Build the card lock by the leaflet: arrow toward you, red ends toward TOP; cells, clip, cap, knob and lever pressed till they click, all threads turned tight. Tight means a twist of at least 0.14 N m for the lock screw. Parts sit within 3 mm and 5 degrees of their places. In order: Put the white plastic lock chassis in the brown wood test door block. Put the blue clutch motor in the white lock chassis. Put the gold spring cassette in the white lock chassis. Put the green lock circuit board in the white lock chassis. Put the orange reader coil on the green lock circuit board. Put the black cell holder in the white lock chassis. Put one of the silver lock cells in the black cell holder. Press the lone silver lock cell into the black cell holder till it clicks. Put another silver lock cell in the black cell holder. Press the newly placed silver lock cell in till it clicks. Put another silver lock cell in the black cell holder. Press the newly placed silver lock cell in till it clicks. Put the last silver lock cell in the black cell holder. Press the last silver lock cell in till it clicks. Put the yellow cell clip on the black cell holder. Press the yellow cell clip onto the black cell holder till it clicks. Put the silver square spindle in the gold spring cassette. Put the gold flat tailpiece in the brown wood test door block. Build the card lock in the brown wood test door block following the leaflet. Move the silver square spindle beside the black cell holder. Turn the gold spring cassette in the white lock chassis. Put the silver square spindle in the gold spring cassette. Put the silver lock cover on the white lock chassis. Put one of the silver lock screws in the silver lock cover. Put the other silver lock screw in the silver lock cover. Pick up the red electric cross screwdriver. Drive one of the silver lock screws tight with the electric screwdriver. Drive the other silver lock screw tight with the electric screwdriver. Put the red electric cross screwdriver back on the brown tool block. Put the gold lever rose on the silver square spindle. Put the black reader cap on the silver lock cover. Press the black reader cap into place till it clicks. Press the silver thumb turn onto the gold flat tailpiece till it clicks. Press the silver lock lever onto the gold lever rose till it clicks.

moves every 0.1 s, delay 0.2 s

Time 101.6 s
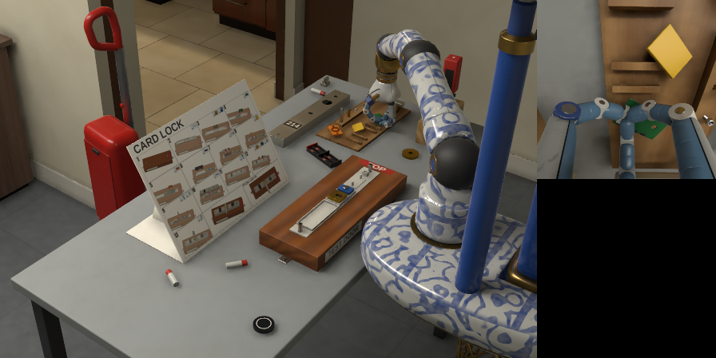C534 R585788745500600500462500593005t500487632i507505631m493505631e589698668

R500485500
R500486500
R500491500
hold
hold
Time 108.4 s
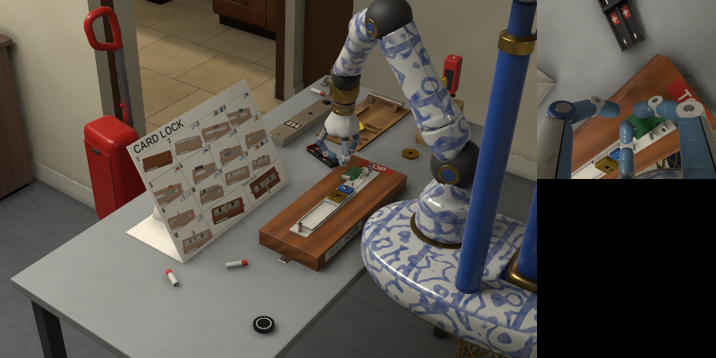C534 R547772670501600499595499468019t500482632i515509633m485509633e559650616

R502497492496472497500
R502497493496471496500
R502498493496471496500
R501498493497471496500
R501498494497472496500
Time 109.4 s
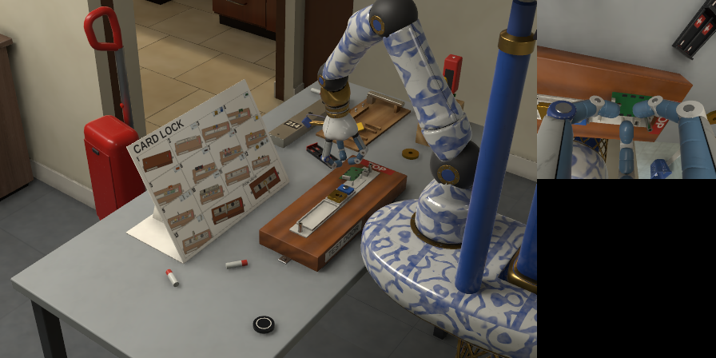C534 R549769662519598498575487565019t500482632i515509633m485509633e561648613

R502506491500483496500
R501504494500491498500
hold
hold
hold
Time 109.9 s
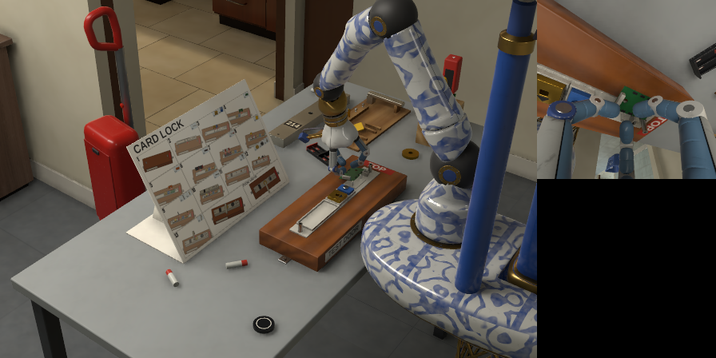C534 R550771659524597503554484582019t500482632i515509633m485509633e561647610

R500508500
R501515499501500499500
R501517498
R501514498
R502509499
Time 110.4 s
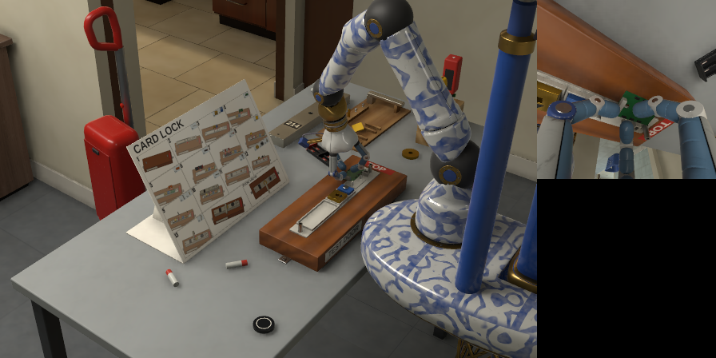C534 R550776658525597504554482582019t500482632i515509633m485509633e557650612

hold
hold
Rt500503500i498499500m502499500
Rt500505500i496498500m503498500
hold
Rt500504501i496497500m503498501
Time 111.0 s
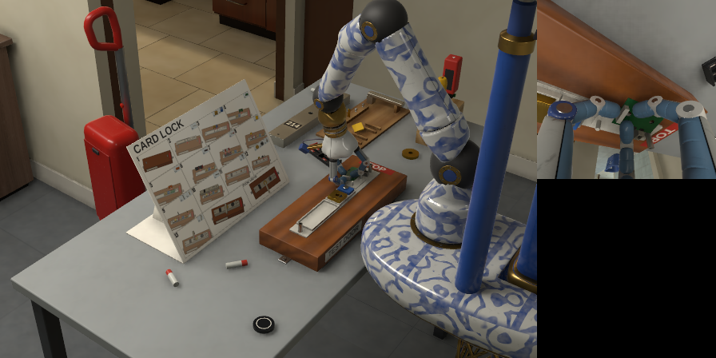C534 R550778658525597504554482582015t500485632i514508633m487508632e556651613

Rt500504501i496497500m503498501
Rt500499500i500500499m504497500
Ri500500499m505497499
Rm505496499
Rm504496499
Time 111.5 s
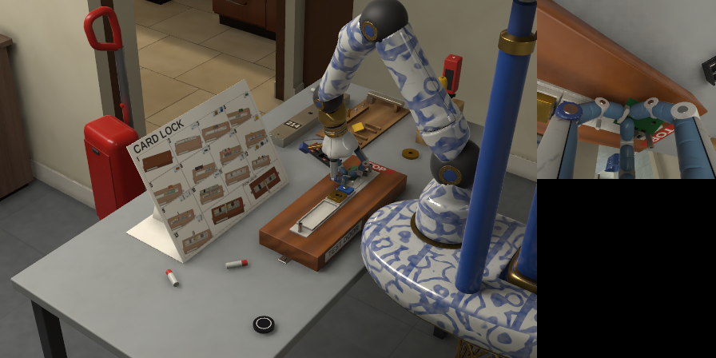C534 R551778658525597504554482582010t500486633i511507633m490507633e556650612

Rt500502499i499499499m500499499
Rt500504498i496497497m502498497
Rt500506496i493496495m504496495
Rt500505497i496497497m503497497
R500499500t500504498i497498498m504497497
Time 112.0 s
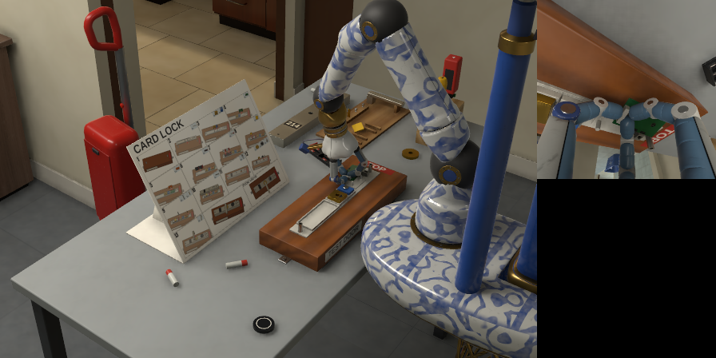C534 R551778658525597504554482582006t500487632i509506631m493505631e556651613

R500497500
R500492500
R500488500m503496498
R500486500
R500486500
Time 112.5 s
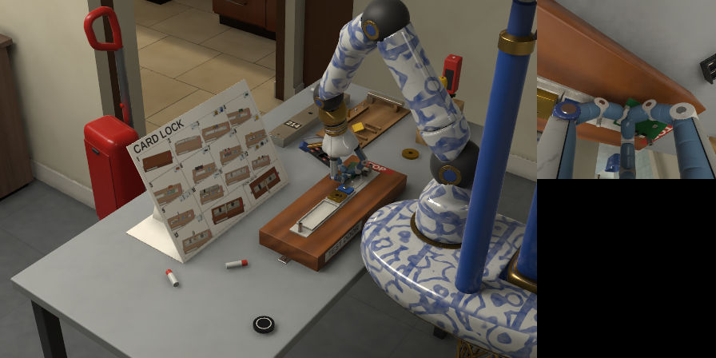C534 R550775658525597504554482582005t500487632i508506630m494506631e558649611

R500491500
hold
hold
hold
R502497493498502506500
R503496486497503512500
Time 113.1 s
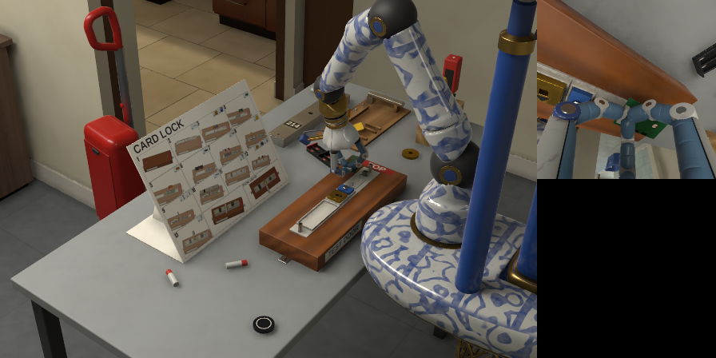C534 R551771658525597504554482582005t500487632i508506630m494505631e560647610

R505495481496504516500
R504497481496503516500t500505497i497497498m504496496
R502501484497503514500t500504497m503496497
R502505489498502509500t500505497m504496496
R501505494499501504500t500504497m503496497
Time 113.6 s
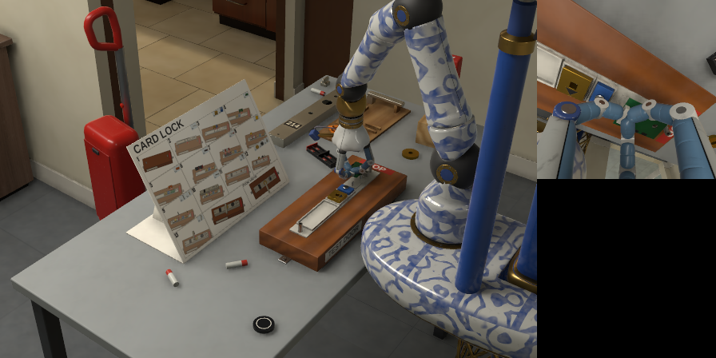C534 R551771649499600498561502579004t500487632i508506630m494505631e574641608

Rt500504498i498498499
hold
hold
R500502500499500501500
R500505500
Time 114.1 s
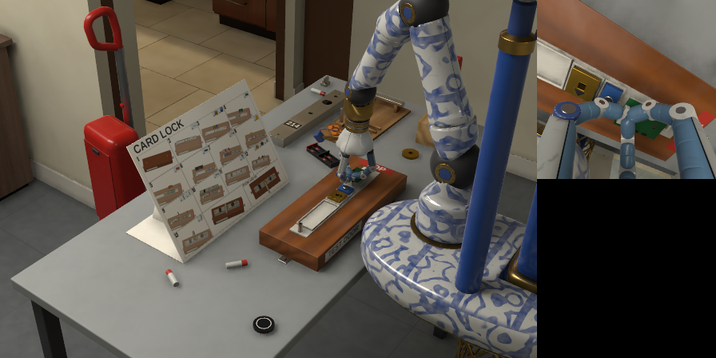C534 R551772648498600498562503579005t500487632i508506631m494505631e575641609

R500507500500500501500
R500508500
R500506499
hold
R500501500
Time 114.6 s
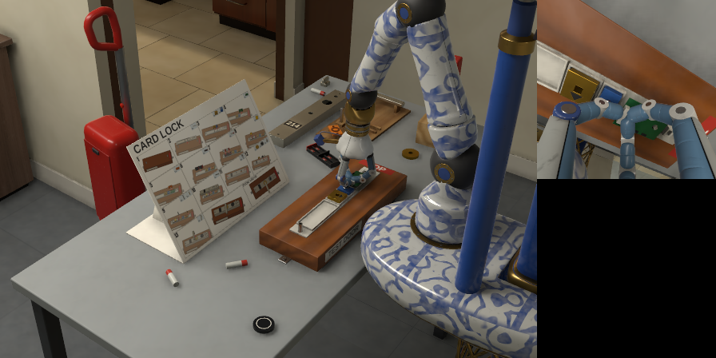C534 R551775648496600497562504579005t500487632i508506631m494505631e574642611

Rt500505497i497497497
Rt500504498i497498498m503497498
Rt500501499i499499499m501499499
Rt500499500i501500500m499500500
Rt500498500i501501500m499501500
Rt500498500i502501500m498501500
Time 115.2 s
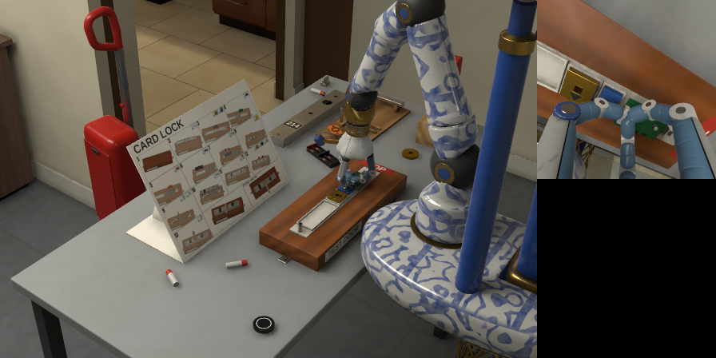C534 R551775648496600497562504579005t500487632i508506631m494505631e574642611

Rt500497500i502501500m498501500
Ri502501500
Rt500497501m498501501
Rm498501501
Rm498501501
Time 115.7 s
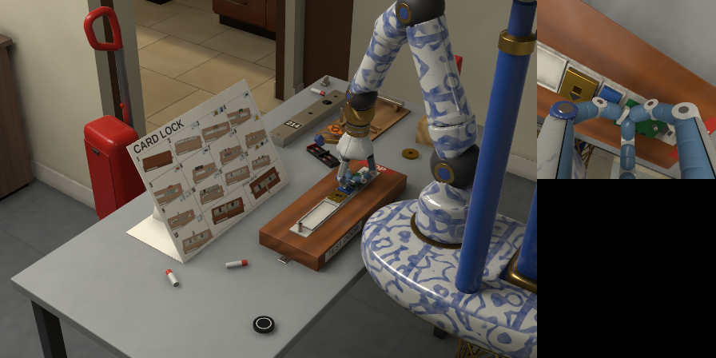C534 R552775648496600497562504579009t500485631i510507630m492507631e574642611

Rt500498502m498501501
Rm498501501
Rt500497502
R500500500t500497502
R500496499
R500491502t500498502
R500488514500498500500t500500501i501500501
R499489529500494500500t500499499i504502501m495502500
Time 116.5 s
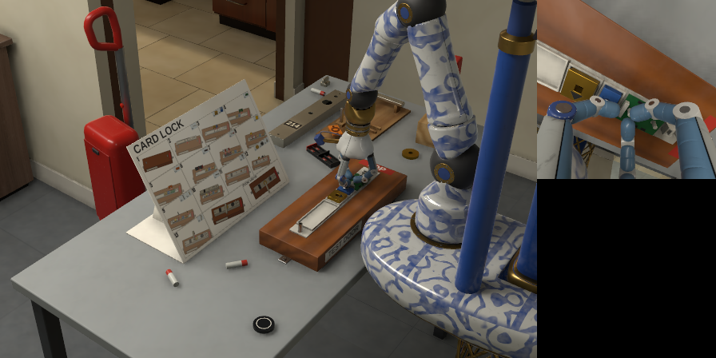C534 R551773648496600497562504579013t500482633i510507631m490508632e575642610

R498493545500490499500t500494499i510505502m490504501
R498496555501485499500t500489500i514507502m485507501
R498499559501482499500t500490500i512506501
R498500560501479500500
R498500560502478500500
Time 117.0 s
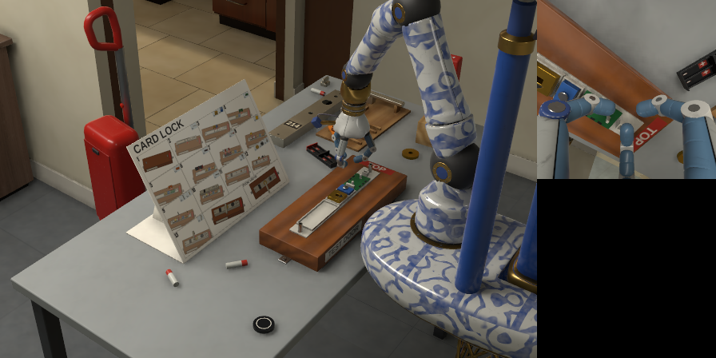C534 R551770671498600497544504590038t500472633i523513633m477514633e572647621

R498499560502477500500
R498500559502477500500
R498500561502477500500
R498502560502479500500
R498504559502481500500
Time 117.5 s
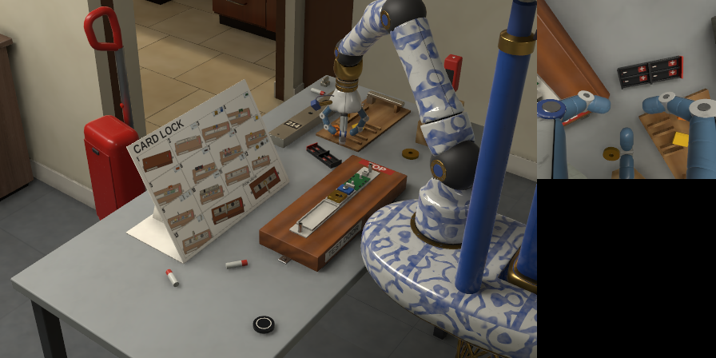C534 R550770702499600497504503600044t500470633i526515633m474515633e570660640

R498509556502484500500
R498515551502487500500
R498521534502493501500
R499523517
R499516505
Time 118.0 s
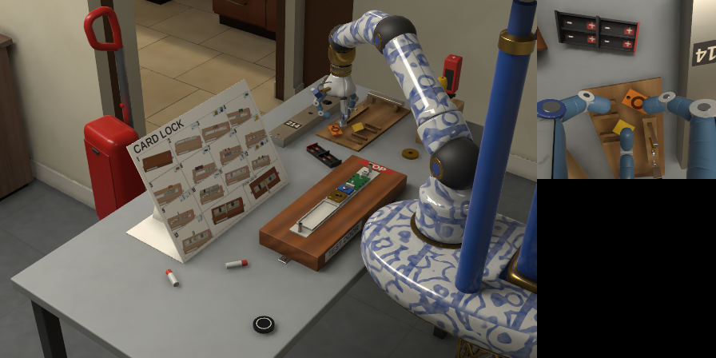C534 R550776728500600498478502598044t500470633i526515633m474515633e570681657

hold
R499501500501500500500
hold
R500501500
R499506500501499500500
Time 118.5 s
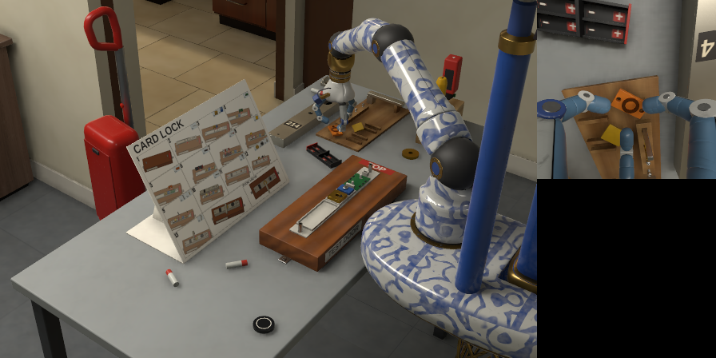C534 R549780730499600499478501598044t500470633i526515633m474515633e570684658

R499513499501499499500
R498516499
R499514499
R500509500
hold
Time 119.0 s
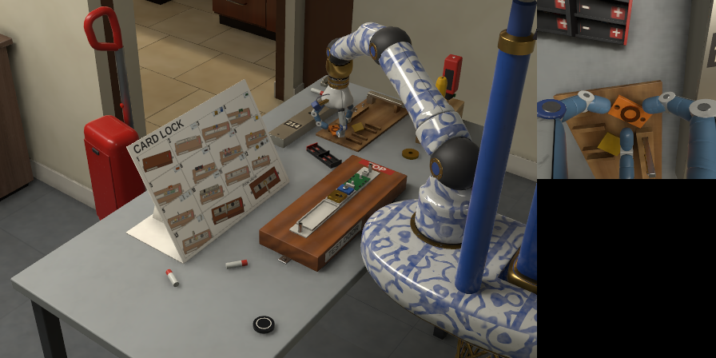C534 R549786729500600500477500597044t500470633i526515633m474515633e569686659

hold
Ri498498500m502498500
Rt500502500i496497500m504497500
Ri496497500m504497500
Rt500506500i495498500m505498500
Ri495498500m505498500
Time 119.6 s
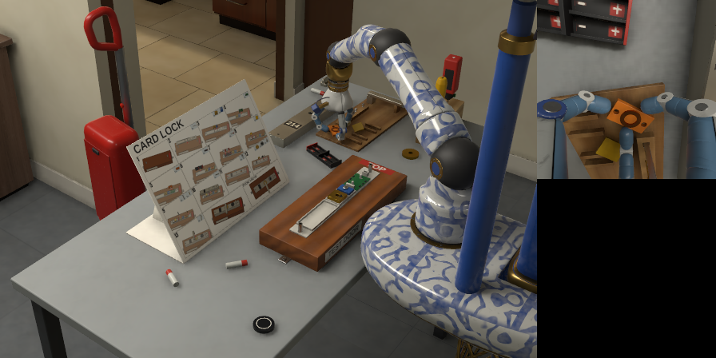C534 R549787729500600500477500597038t500471633i523513633m477513633e569687659

Rt500502500i499500500m501500500
Rt500500499i497498498m503498498
Rt500502498i494496496m506496496
Rt500504497i492495495m508495495
R500499500
R500497500i492497496m508497496
R500492500
